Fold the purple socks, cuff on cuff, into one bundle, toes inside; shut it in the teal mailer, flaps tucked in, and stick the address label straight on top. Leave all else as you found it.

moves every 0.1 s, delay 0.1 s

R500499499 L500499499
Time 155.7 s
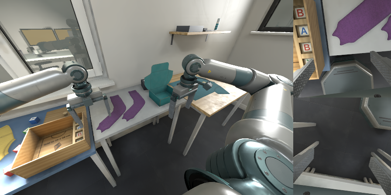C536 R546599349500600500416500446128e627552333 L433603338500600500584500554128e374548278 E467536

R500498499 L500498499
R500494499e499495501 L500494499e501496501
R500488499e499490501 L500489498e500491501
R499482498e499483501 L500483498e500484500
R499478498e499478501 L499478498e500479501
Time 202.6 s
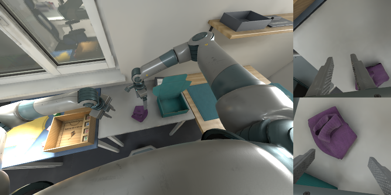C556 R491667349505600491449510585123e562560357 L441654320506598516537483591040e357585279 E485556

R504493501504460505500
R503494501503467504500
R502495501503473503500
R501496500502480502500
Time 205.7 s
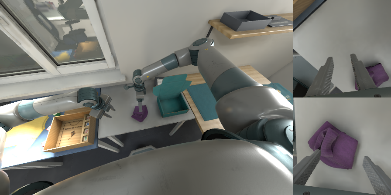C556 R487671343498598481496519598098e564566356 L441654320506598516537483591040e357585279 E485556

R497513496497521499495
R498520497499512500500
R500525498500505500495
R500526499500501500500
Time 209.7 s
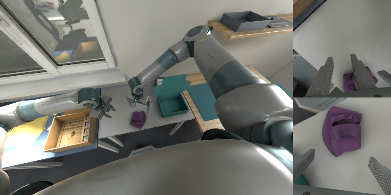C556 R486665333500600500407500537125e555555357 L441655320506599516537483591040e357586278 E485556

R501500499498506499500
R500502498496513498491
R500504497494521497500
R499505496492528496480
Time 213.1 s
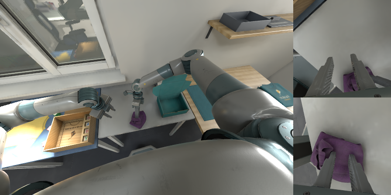C556 R481682327494592461515540591029e559577354 L440654320506598516537483591040e357585279 E485556

R501504494
R501505496502500500500
hold
hold
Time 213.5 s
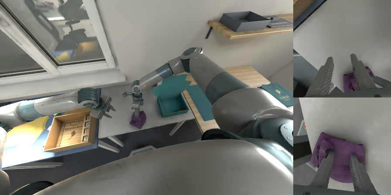C556 R481683326494594465515535592037e557575355 L440655320506598516537483591040e357586279 E485556

hold
hold
R501505495502499499500
R501505492505499499510
R501504490507499499500
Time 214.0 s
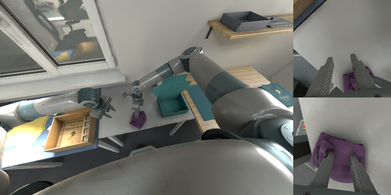C556 R481683325495594468515533593039e557575355 L440655320506598516537483591040e357586279 E485556

R501505490507500499512
R500504489506500499500
R501505490506500499513
R501505488505500499500
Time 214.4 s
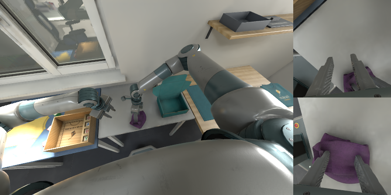C556 R480683322496597477515524596069e554572355 L441655320506598516537483591040e357586279 E485556

R501505489505500499512e488499500
R500505488504500499500e487501499
R500505489504500499512
R500504488503499499500
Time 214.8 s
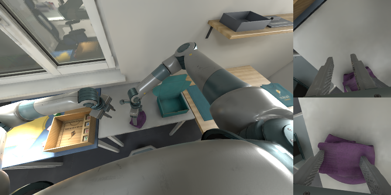C556 R480683319497599485516516597093e549570355 L441655320506598516537483591040e357586279 E485556

R501505488502499499512
R501504488501500499500
R501505489501500500511
hold
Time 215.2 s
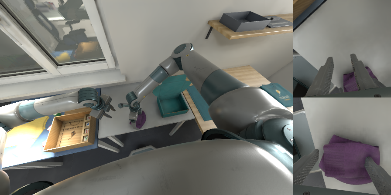C556 R479683316498599490516510598116e546571355 L441655320506598516537483591040e358586279 E485556

R502504495
hold
hold
hold
R502490495498500499500
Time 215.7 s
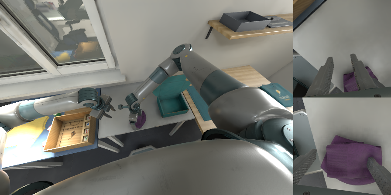C556 R479683316498600492516508598117e545572355 L441655320506598516537483591040e357586279 E485556

R502477495500499499500
R502469497501494500500
R502469500502488500503e496472504
R503477503502479501500e494472503
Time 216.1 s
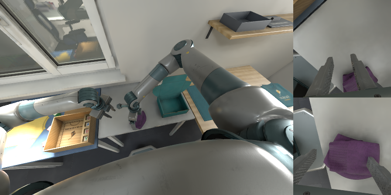C556 R480676315499600493512507599118e545568355 L441655320506598516537483591040e358586278 E485556

R504487504502471501500
R505493505502463501500
R505495506502458501500
R504495507502454501500
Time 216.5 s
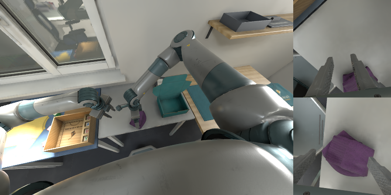C556 R481671316500600495475504597120e543559356 L441655320506598516537483591040e358585279 E485556

R505495507502453501504e498490500
R504495507502456501500e503493501
R505496507502460501505e503492501
R504496506502466501500e501494500
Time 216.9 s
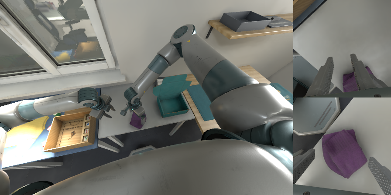C556 R482670319500600498427502569125e541554356 L441655320506598516537483591040e358586279 E485556

R503497504501472501500e507501501
R502497502501480500500e508506501
R502498501501486500500
hold
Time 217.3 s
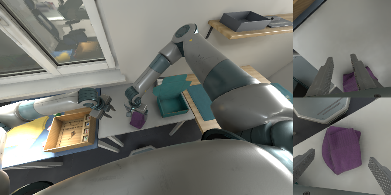C556 R483669321500600499409500541125e543553357 L441655320506598516537483591040e358586279 E485556

hold
hold
R501514498
R501529498
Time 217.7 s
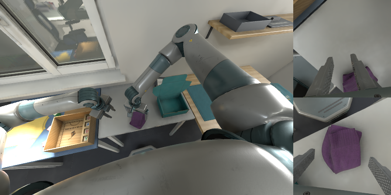C556 R483669321500600500407500538125e543553357 L441655320506598516537483591040e358586279 E485556

R501538497e502539497
R501536498e507542496
R501530499e507535496
R501524499
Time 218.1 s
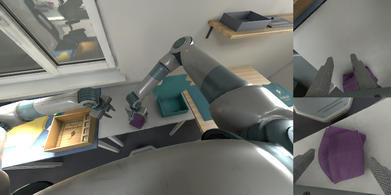C556 R483681320500600500407500538125e544564356 L441655320506598516537483591040e358585279 E485556

R501515500
R501508499
hold
hold
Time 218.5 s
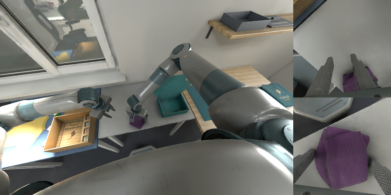C556 R483686320500600500407500538125e544571355 L441654320506598516537483591040e358585279 E485556

R501499499500500500465
hold
R501500499
hold
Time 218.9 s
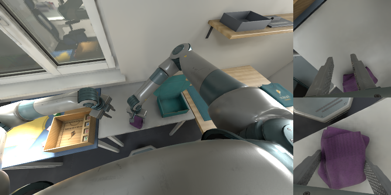C556 R483686320500600500407500538090e544571355 L441654320506598516537483591040e357585279 E485556

R501500500500500500490
R501500499500500500490
R501499500500500500490
R501499500500500500490
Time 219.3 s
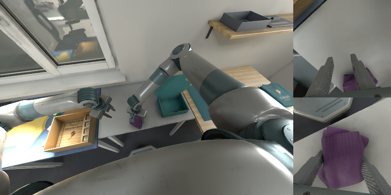C556 R483687320500600500407500538070e544571355 L441654320506598516537483591040e357585279 E485556

R501499499500500500490
R501499499500500500490
R501499499500500500490
R501499499500500500490
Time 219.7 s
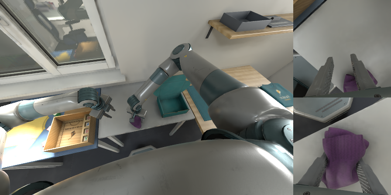C556 R483686320500600500407500538050e544571355 L441654320506598516537483591040e358585279 E485556

R500500499500500500494
hold
R501500499500500500490
R501499499500500500490
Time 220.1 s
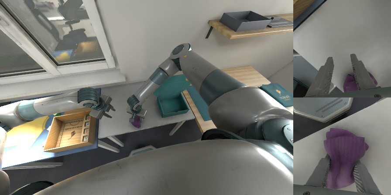C556 R483686320500600500407500538035e544571355 L441654320506598516537483591040e357585279 E485556

R501499500500500500490
R501499500500500500490
R501499500500500501490
R501499499500500501490
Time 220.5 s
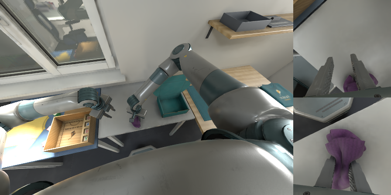C556 R483686320500600500407500538020e544571355 L441654320506598516537483591040e358585279 E485556

R501499499500500500490
R500500499500500500490
R500500499500500500491
R500500499500500500491
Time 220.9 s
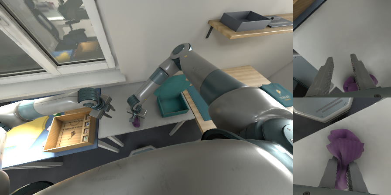C556 R483686320500600500407500538017e544571355 L441654320506598516537483591040e357585279 E485556

R501499499500500500491
hold
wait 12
R501497500
R501484500
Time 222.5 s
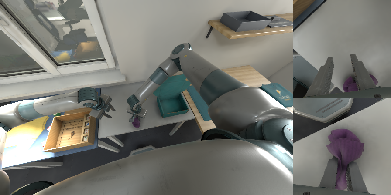C556 R483686320500600499407501538017e544571355 L441654320506598516537483591040e358585279 E485556

R501469500
R501455499
R502449499500501501500e508460506
R508447502501506501500
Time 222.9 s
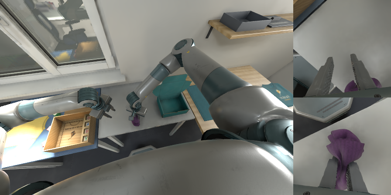C556 R483678320500600500407500538017e546565356 L441655320506598516537483591040e358585278 E485556

R517449506502512501500
R531462512502521502500
R541476516503528503500
R549487520503534503500
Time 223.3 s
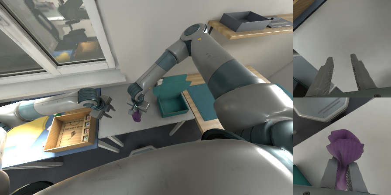C556 R488660323499600502413498549017e554552357 L441655320506598516537483591040e358586279 E485556

R551490521504537503500e565500493 L502499500500501501500
R552491521504538503500e565500489 L504497502500506501500
R552492521505537503500e565499486 L507495504500512501500
R554493522504534503500e567499481 L512492507500520502500
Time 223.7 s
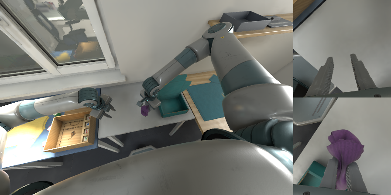C556 R505656330496600507441492581016e577552355 L441655320506599516539483591040e358585279 E485556

R557494522504530503500e567499476 L515489509501526502500
R560497521503522502500e568497471 L518487511501530503500
R562501520502515501500e568499466 L519488511500532503500
R561502519e568506459 L518487512500533503500e510489517
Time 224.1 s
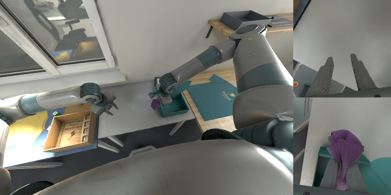C556 R525654338496599513475487596016e602550347 L446651323508599515563484576040e360581285 E485556

R559504518e563507457 L518488512500533503500e514483522
R550503515 L518487511500532503500e514481523
R539502512 L518487511501532503500e516480524
R522501507 L517488511500532503500
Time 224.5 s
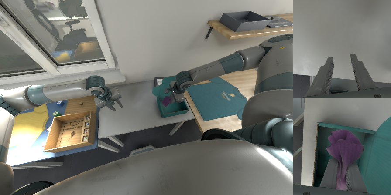C556 R546656344497599513481486597016e625552332 L452647328510599511589487544040e365576293 E485556

R509500502 L516488511500532503500
L516488512500532503500
R500499499500502500500 L517487511501533503500
L517488511501533502500
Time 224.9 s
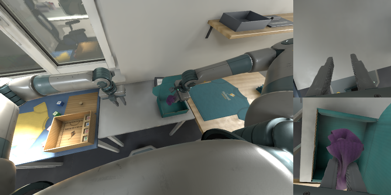C556 R552656346497599514480486597016e629552328 L458643332509599507599490506040e371570301 E485556

L517487511501532502500
L517488511500532503500
L516487511500532503500e523482519
L516488511500533503500e524485518
